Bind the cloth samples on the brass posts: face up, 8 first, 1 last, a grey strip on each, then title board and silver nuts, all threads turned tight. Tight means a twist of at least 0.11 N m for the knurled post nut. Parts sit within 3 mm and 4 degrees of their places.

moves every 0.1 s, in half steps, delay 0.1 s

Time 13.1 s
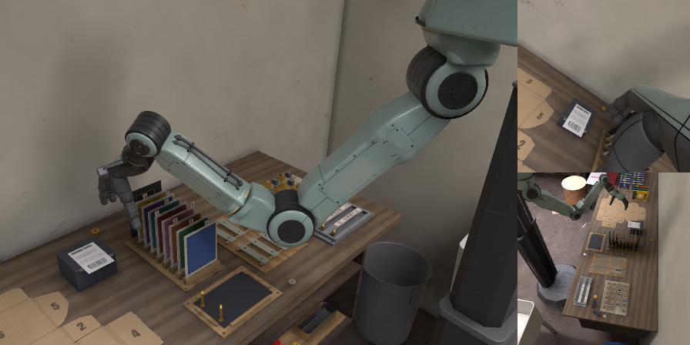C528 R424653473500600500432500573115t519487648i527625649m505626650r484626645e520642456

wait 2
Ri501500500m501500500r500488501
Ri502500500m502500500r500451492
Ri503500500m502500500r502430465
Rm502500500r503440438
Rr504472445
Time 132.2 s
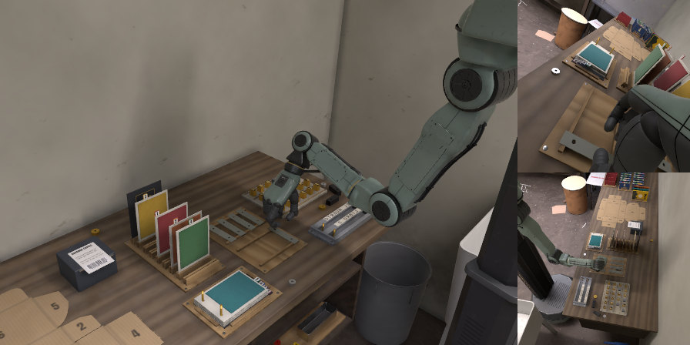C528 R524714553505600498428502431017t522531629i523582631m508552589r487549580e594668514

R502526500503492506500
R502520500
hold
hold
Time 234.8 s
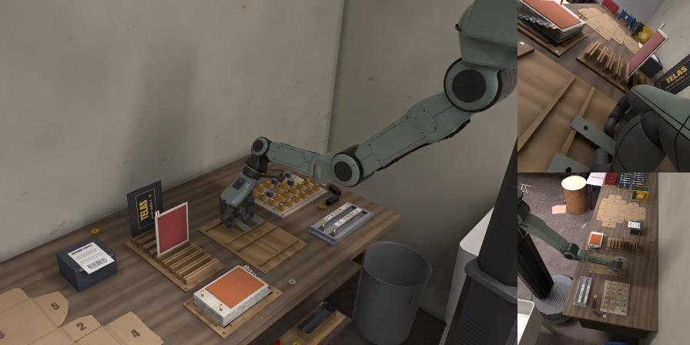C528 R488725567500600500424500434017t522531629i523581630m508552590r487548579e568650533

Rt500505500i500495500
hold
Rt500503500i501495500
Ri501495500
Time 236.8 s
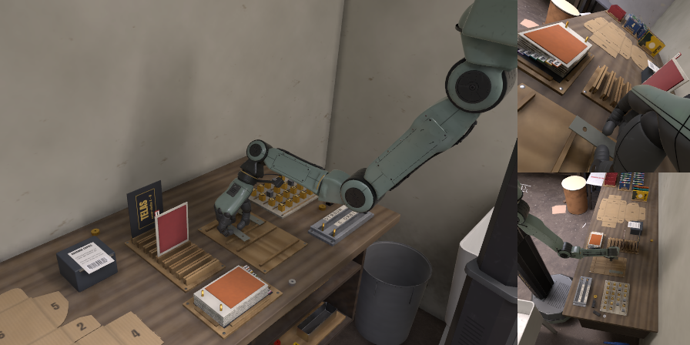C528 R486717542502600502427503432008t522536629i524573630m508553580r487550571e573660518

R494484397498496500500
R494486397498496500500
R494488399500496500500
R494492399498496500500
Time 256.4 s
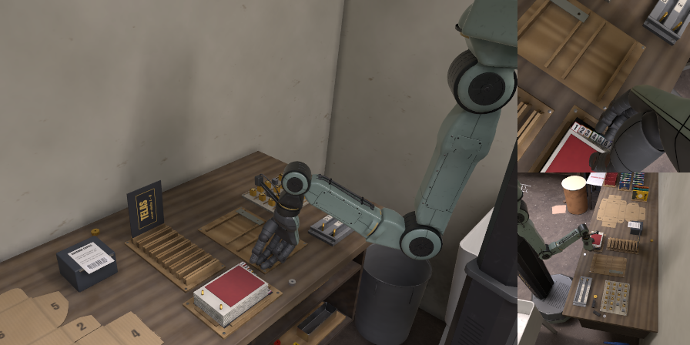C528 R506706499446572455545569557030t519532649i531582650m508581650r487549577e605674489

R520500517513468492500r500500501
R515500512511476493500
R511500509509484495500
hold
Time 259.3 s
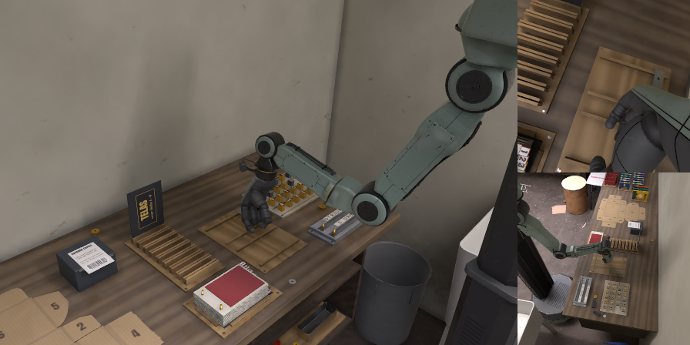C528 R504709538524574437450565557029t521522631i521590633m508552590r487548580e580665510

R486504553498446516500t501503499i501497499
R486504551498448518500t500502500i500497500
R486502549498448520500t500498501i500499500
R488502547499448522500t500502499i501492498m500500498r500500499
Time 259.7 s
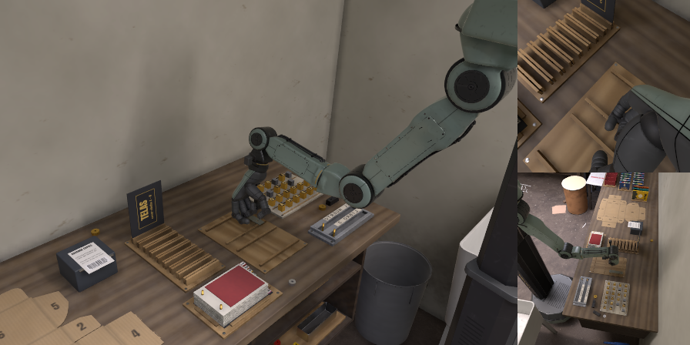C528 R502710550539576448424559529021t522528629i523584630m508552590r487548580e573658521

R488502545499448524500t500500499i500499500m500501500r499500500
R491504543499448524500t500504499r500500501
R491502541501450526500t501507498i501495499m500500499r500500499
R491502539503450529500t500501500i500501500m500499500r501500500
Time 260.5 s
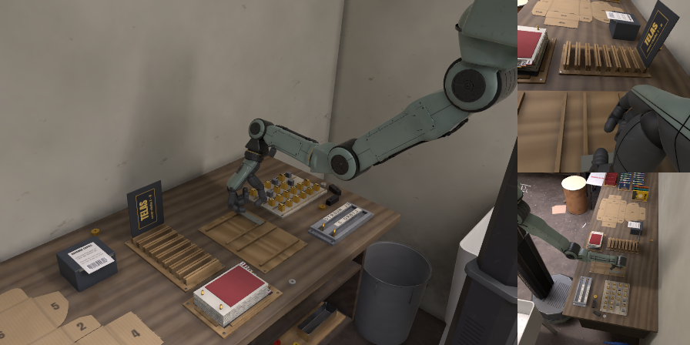C528 R498712569533592480410524463016t522531629i523581630m508552589r487548580e566646536

R499502526508456535500
R502504520510456535500
R502506516512460534500
R503514510507474523500
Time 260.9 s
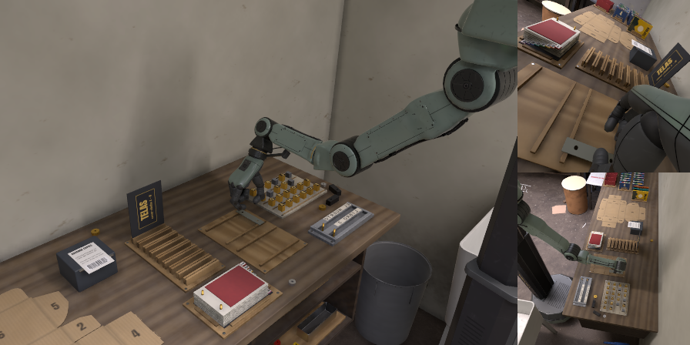C528 R497713575511599495424505435017t522531629i523582630m508552590r487548580e568645539

R502522504505486513500
R500526502503492508500
R500524500503494506500
R502514500502496504500
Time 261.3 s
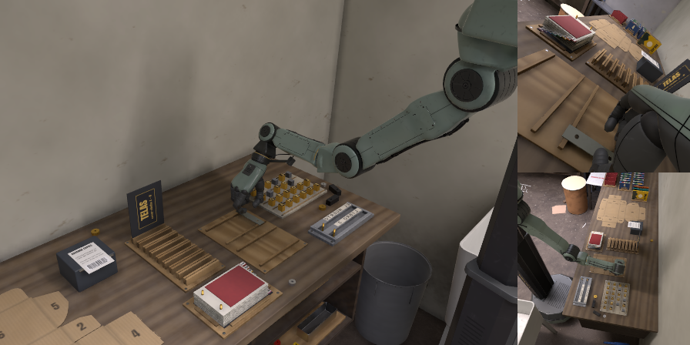C528 R496718576501600500431500427017t522531629i523582630m508552590r487548580e569646539

hold
hold
hold
R500506500
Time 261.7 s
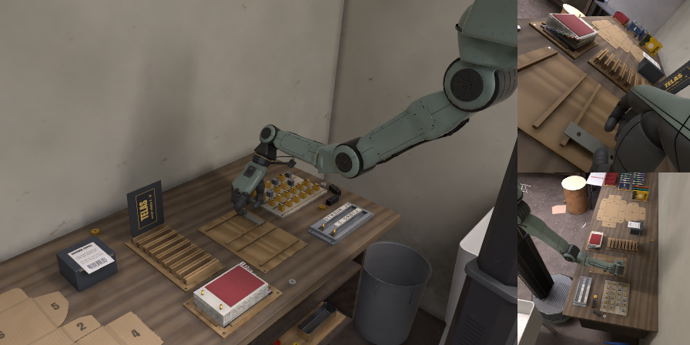C528 R497719576500600500432500427017t522531629i523582630m508552590r487548580e570646539

R500514500
R500520502
R500522502
R500520500
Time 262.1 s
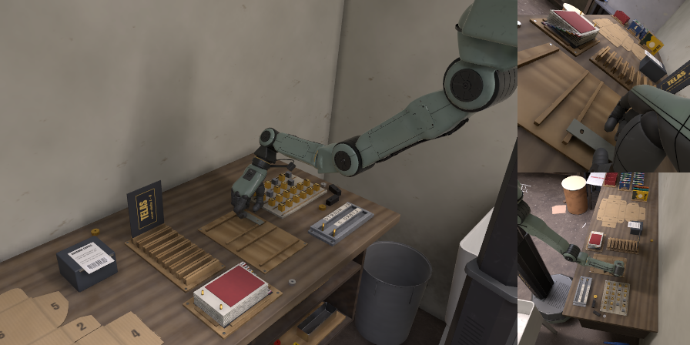C528 R496723577500600500432500427017t522531629i523582630m508552590r487548580e569646540

R500516498
hold
hold
R500500500
hold
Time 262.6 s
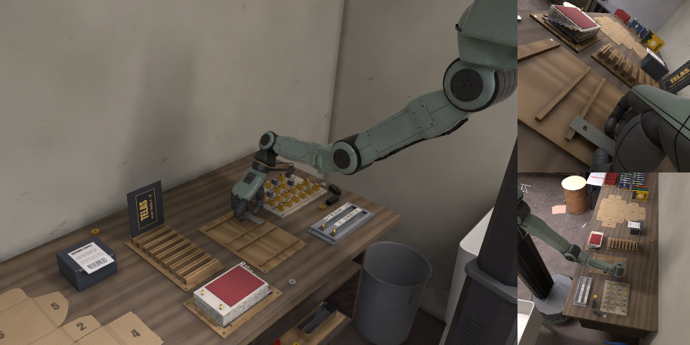C528 R496725576500600500432500427017t522531629i523582630m508552590r487548580e568645541

Rt500502500i500498500
Rt500505500i501495500
hold
Ri501495500
Ri500495500
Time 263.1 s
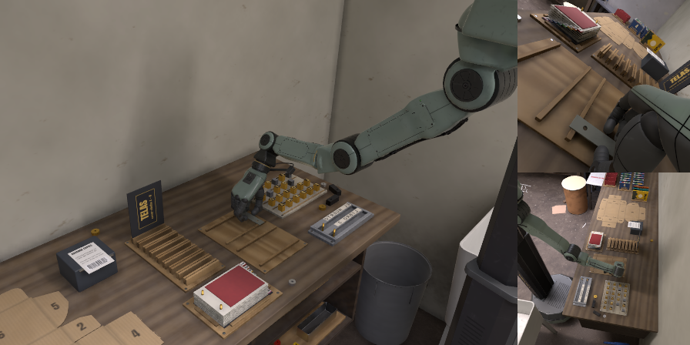C528 R496725576500600500432500427010t522535629i524577630m508552590r487548580e568644541

Rt500501499i500495500
Rt500502499i500495500
Rt500499499i500499499
Rt500502499i500498498m500500497r500500497
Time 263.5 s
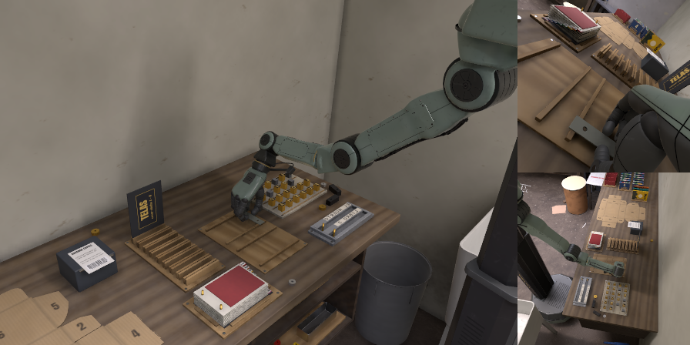C528 R496725576500600500432500427008t522536629i524573631m508552590r487548580e568644541

Rm500500496r500500496
Rt500504499i500497499
R500496500m500500496r500500496
R500490498m500500496
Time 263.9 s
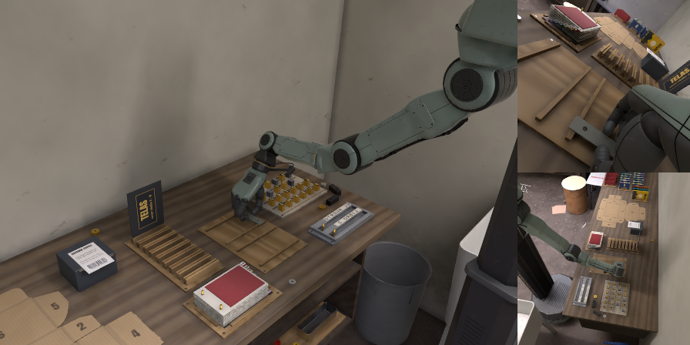C528 R496725576500600500432500427008t522536628i524574630m508552586r487548576e568644541

R501482492i501496499m500500496r500501497
R504478482m500501497r500501498
R509480461
R513484439
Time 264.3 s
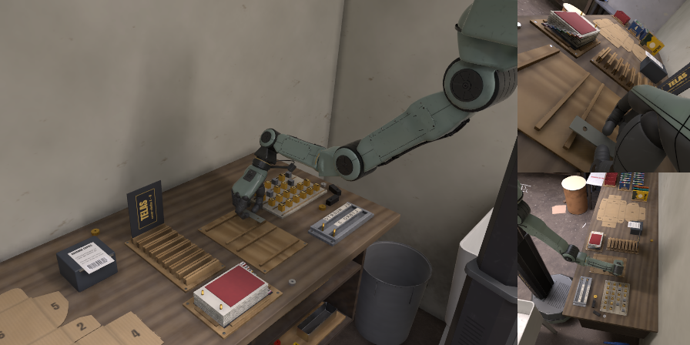C528 R497721574500600500432500427008t522536629i524573631m508553581r487549572e570648538

R517486426
R518486416
R519486408
R522484398
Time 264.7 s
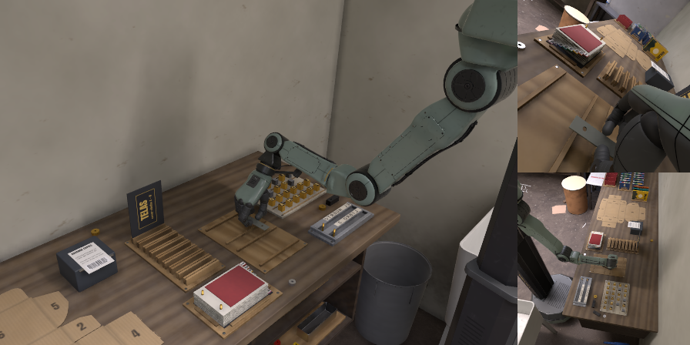C528 R500718559500600501432500427008t522536629i524573631m508553581r487549572e578659525

R523484394
R523484392
R523484392
R521484394
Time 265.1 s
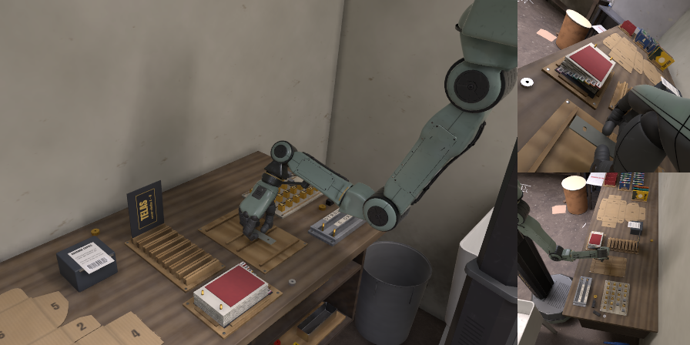C528 R505714534500600501432500427008t522536629i524573631m508553581r487549572e588668509

R515486395
R494490399
R472494402
R451496405
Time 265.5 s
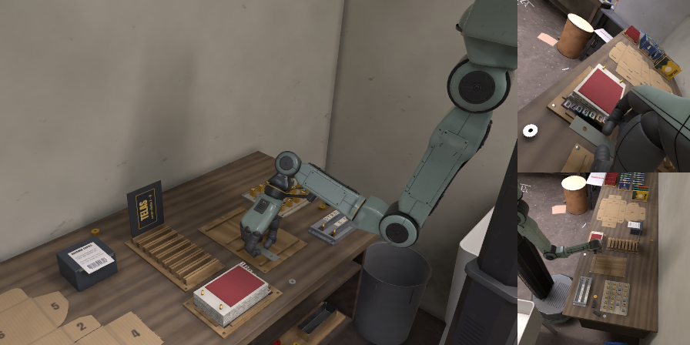C528 R506711511500600501432501427008t522536629i524573631m508553581r487549572e596672498

R441498408498500500500
R436498410
R436498410
R438498410
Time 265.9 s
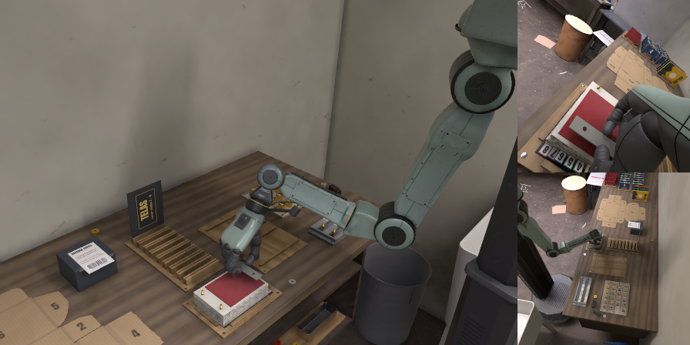C528 R494711493501600501432501427008t522536629i524573631m508553581r487549572e591671494

R442498416
R455498436
R471500458
R484498480
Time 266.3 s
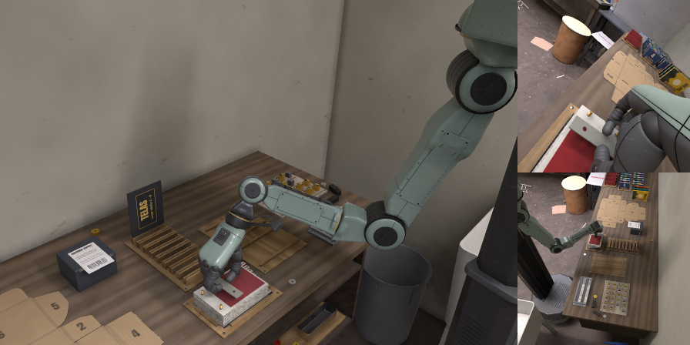C528 R482711475501600501432501426008t522536629i524573631m508553581r487549572e583669491

hold
hold
hold
R487502488507502495500
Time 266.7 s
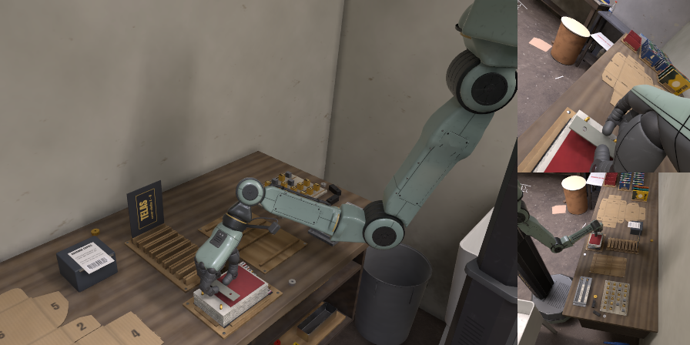C528 R481710473500600500432500427008t522536629i524573631m508553581r487549572e581668490

R477502475513502492500
R477502473511500495500t501503499i500495497r500501499
R482506480504500498500
R489508489
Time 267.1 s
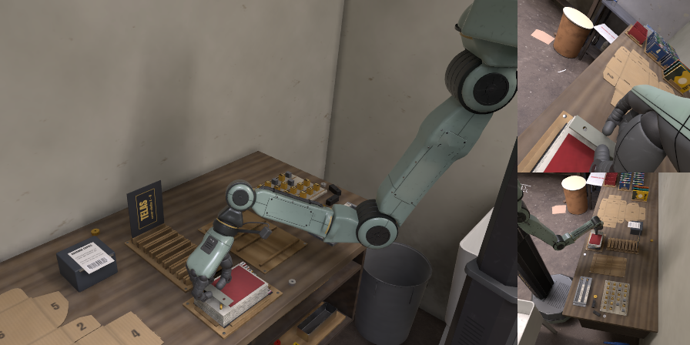C528 R476711469504600507432508427008t523536629i524573631m508553581r487550572e576666488

R495508493
R496508498
R498506498
R500506500496500503500
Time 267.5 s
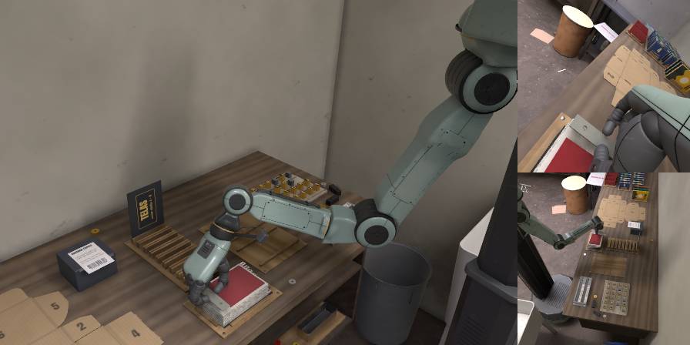C528 R475713468504600507432508427008t523536629i524573630m508553581r487550571e574666488

R500508500493500507500
R502508502491500509500
R504510502489500509500
hold
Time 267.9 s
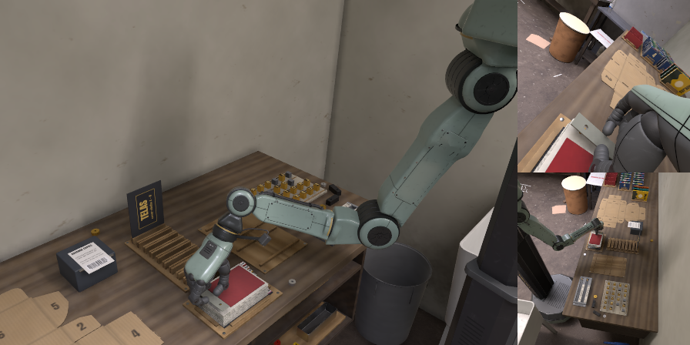C528 R475714468499600501431500427008t523536629i524573630m508553581r487550571e577667488

hold
R500504500500500502500
hold
hold
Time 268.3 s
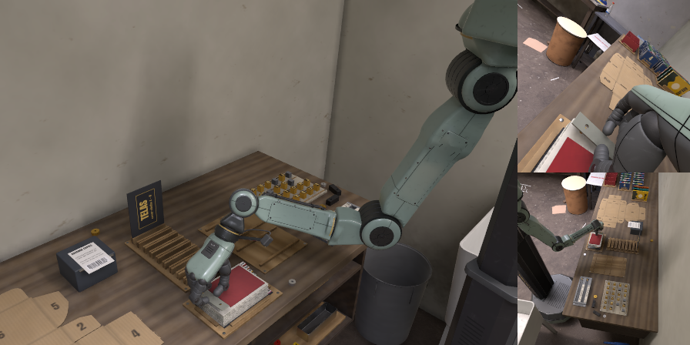C528 R475715468497600499431497427008t523536629i524573630m508553581r487550571e579667489

R500500500
R500496500
R502488500
R504482502
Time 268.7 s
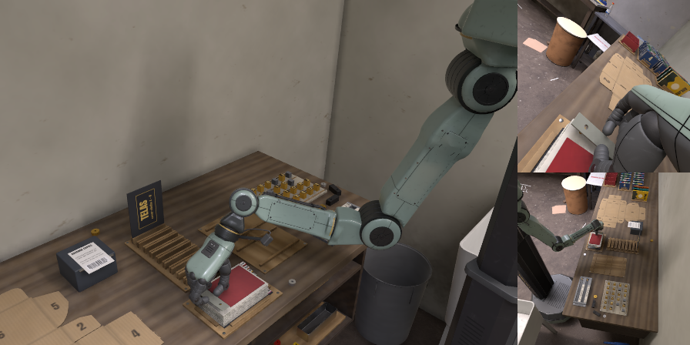C528 R475714468497600499431497427008t523536629i524573630m508553581r487550571e579668489

R509482509503498504500
R514484514505498509500
R520490521507496511500
R521496523508494513500
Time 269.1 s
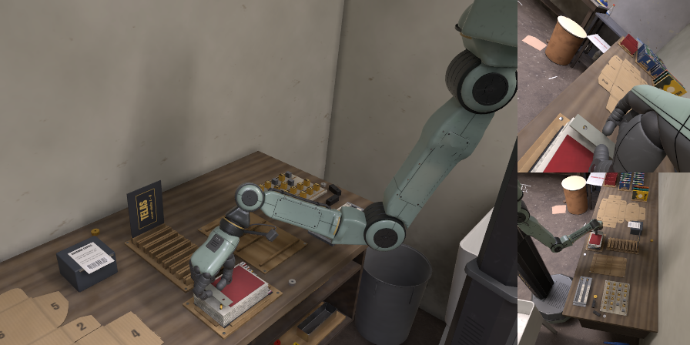C528 R477710470493600501432496426008t523536629i524573630m508553581r487550571e581669489

R518500518509496511500
R510500513505498507500
R503500506
hold
